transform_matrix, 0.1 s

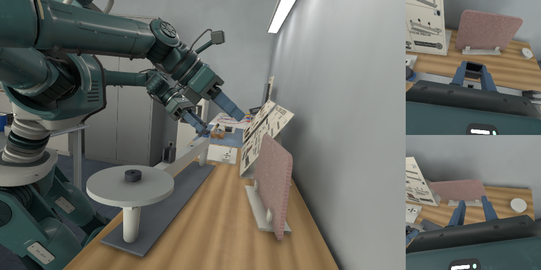R 444 -420 280, 80 -12 -58, -15 -99 0, 37. L 464 -170 194, 66 -48 -57, -59 -81 0, 31. Base. Camera 210 -868 337, 34 91 -22, 94 -33 11
right matrix: 0.576 -0.148 0.804 0.444 -0.089 -0.989 -0.118 -0.420 0.812 -0.004 -0.583 0.280; gripper: 0.037
left matrix: 0.461 -0.590 0.663 0.464 -0.336 -0.807 -0.485 -0.170 0.821 0.001 -0.571 0.194; gripper: 0.031
base: 0.000 0.000 0.000

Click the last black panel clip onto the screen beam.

right matrix: 0.576 -0.148 0.804 0.444 -0.090 -0.989 -0.118 -0.420 0.812 -0.004 -0.583 0.280
left matrix: 0.462 -0.591 0.662 0.464 -0.337 -0.807 -0.485 -0.170 0.821 0.001 -0.572 0.189; gripper: 0.001
